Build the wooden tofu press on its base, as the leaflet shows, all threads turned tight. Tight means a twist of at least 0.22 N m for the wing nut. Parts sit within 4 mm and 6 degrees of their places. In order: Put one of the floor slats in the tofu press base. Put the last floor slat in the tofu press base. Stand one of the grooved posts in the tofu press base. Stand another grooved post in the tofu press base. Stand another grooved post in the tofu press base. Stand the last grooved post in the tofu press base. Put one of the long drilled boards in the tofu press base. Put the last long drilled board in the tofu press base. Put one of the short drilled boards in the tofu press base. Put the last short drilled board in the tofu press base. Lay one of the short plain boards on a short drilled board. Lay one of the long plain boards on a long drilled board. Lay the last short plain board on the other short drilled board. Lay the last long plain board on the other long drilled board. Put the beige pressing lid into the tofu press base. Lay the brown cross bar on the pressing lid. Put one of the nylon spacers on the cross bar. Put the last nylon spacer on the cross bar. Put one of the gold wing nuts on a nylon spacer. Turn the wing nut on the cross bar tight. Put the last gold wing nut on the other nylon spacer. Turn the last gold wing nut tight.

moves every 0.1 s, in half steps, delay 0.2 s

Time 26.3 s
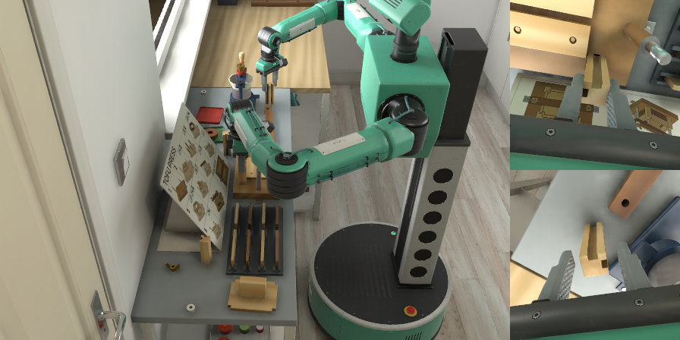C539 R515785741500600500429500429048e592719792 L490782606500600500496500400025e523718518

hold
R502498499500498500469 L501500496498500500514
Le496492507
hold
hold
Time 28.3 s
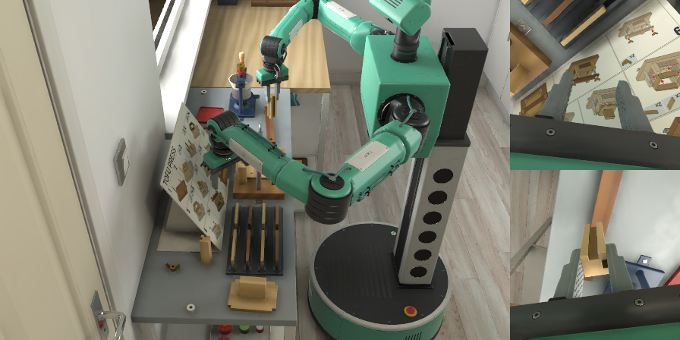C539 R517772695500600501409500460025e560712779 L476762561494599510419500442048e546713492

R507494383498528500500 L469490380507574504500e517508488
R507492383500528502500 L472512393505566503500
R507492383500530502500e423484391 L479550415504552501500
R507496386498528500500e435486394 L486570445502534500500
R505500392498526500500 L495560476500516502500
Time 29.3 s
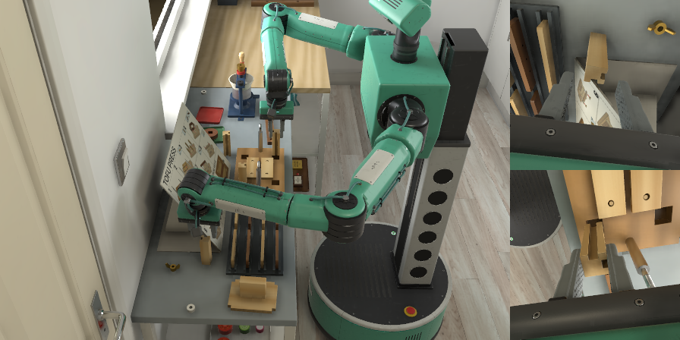C539 R519774640500600501400500503025e521707732 L466775523503598520401500514048e554720486

R502498500
hold
hold
hold
R502500507 L503496505
R502500507 L502496507
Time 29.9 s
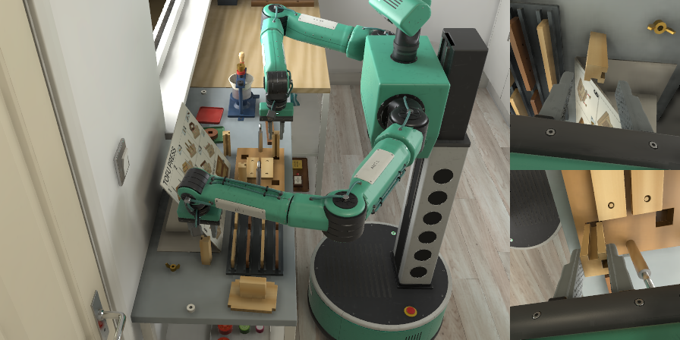C539 R518775640500600501400500503025e521708731 L466774523503598520401500514048e554720486

hold
R503498503
hold
R501498502
R501502502 L502502500
R501508502498500500500 L502512500
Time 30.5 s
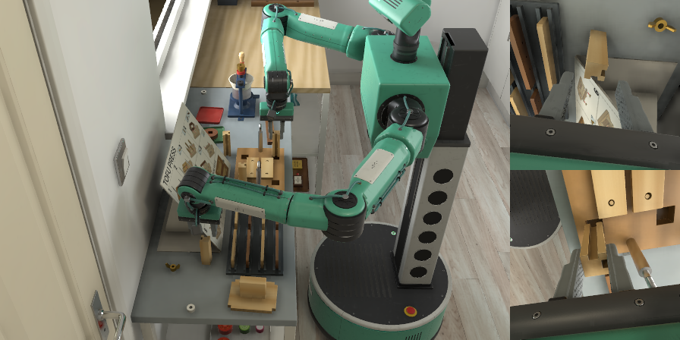C539 R519775641500600501400500503025e521708732 L466774524503598520401500514048e554720486

R504512501 L502524500
R504510501 L502536500500502498500
R502512500 L502538500
R502518500 L501530502500500500500
R501526502 L503520503
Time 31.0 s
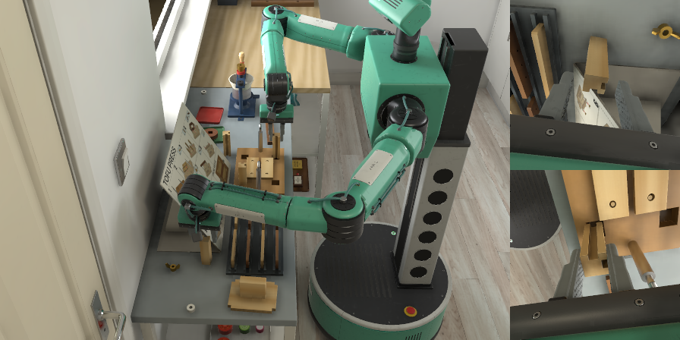C539 R519778641500600500400500503025e521710732 L466781524504598521401501515048e554722486

R501536502 L501508502
R500538502
R502514500
hold
hold
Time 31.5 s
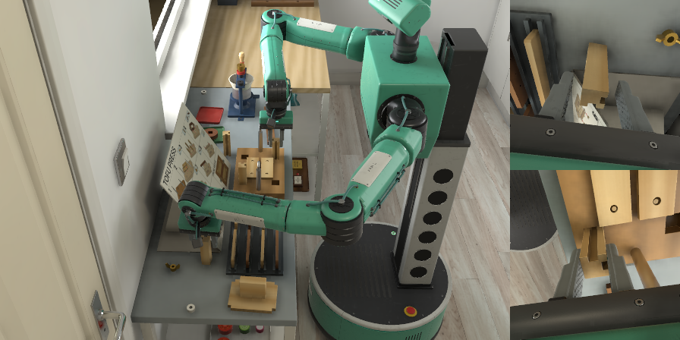C539 R519784641501600500400501503025e520713732 L466785524504598521401501515048e553724486

hold
hold
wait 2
R502498500498500501500
hold
hold
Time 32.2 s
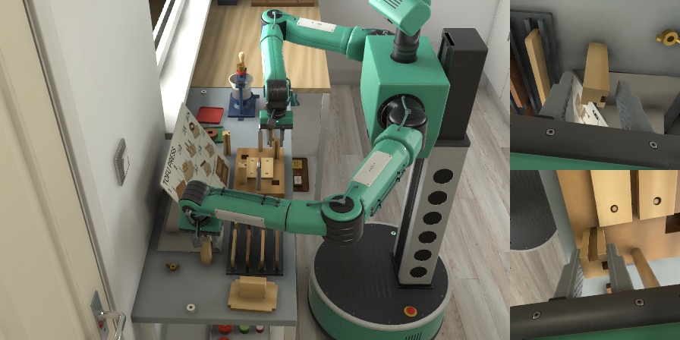C539 R519783641500600500400500503025e520713732 L466785524504598521401501515048e554724486

R502498500500500500514 L501498502500500500469
hold
R502498500
hold
hold
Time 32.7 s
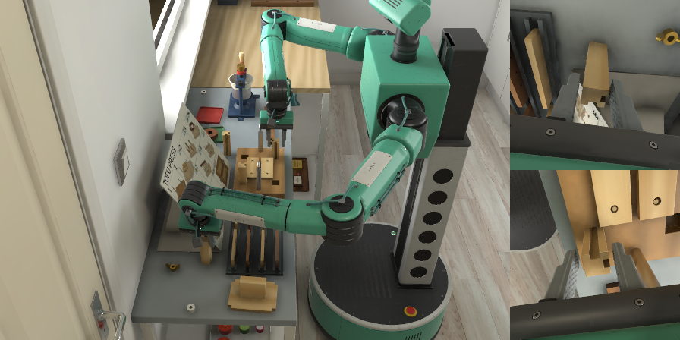C539 R519783641500600500400500503039e520713732 L466785524504598521401501515025e553724486

hold
R501492502 L502490500500500500490
R501478502 L502474500e498486501
R495456503 L501446502
R482430508 L503412503
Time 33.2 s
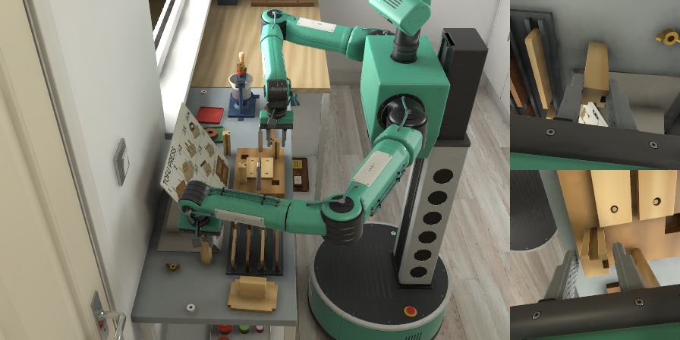C539 R519783641500600500400500503039e520713732 L466784524504598521401501515025e553724486

R459420517500498500509 L507388506
R430434525500496500500e511470515 L512380511
R406454531500494500500e508482510 L530404528
R395468535500494500500e504494507 L560454558500498500500
R393478536500494500500e500502500 L584494578500496500500
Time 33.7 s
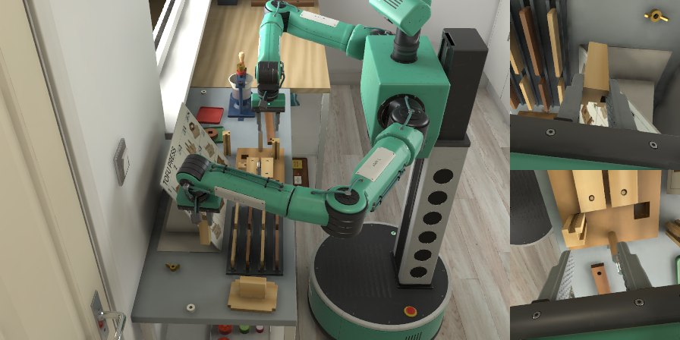C539 R509766644500600500400500501048e523705735 L467761525504598521401500515025e554716486

R395488535500494500500e496506493 L593514584500496500500
R406512531500494502500 L593522586
R431550523 L588526589500498498500e516500492
R459568515501498502500 L582526594500496498500
R484558506 L577526601
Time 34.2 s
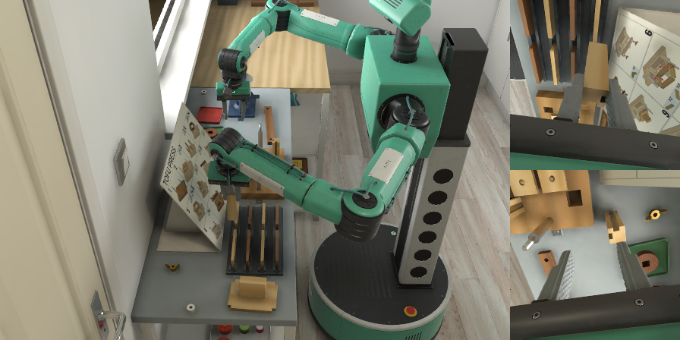C539 R481763653501600500400501495048e523705736 L488758544502598520401500512025e563716481

R500534502 L570528605502496500500
L562530609502494500500
L553530613
L546530616500496498500e422502551
L541530615500496498500e419498557
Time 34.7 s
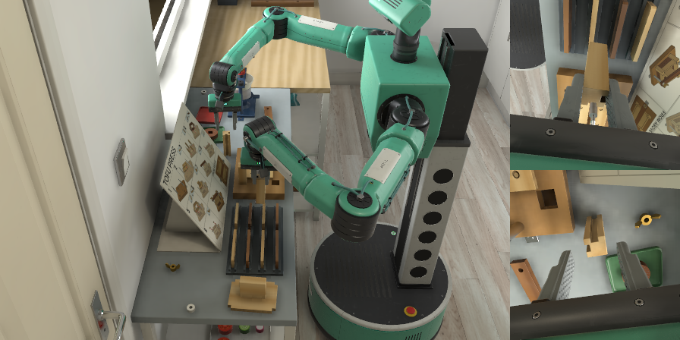C539 R475775655500600500400500495048e522712734 L507766571501598520400499508025e559717483

R501500502 L533528611500496500500
L527524595
L519516566502498500500
L512508538502498500500
L505502515
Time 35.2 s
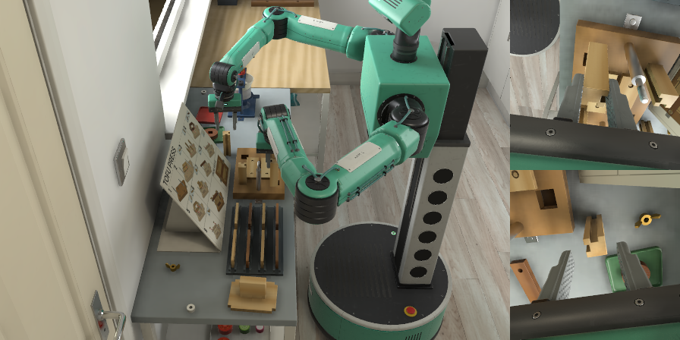C539 R475775655500600500400500495048e522712734 L517774602500598519400500505025e536718501

hold
hold
hold
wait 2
L502500499
hold
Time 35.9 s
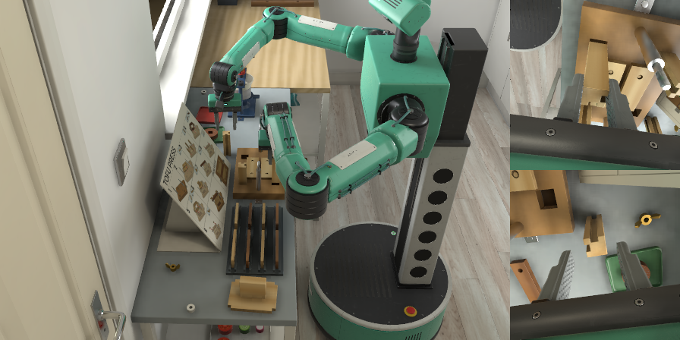C539 R475775655500600500400500495048e522712735 L518775605500598520400499504025e534719502

hold
hold
R502508500 L501504502
R502520500 L501510502502500500500
R500532500498498500500 L501512502
R500536500 L502512500
